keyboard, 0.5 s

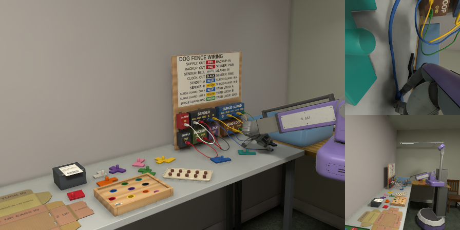R 536 613 1714, 71 70 -9, 11 1 99, 0, tips 15 39 122, 16 62 122, 6 34 82, -8 30 73, -17 32 64. Base. Camera 626, -1 22 97, 100 3 0

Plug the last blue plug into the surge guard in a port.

> r8 w1 middle 1 -1 -5 ring 0 -1 -5 little 0 -1 -3
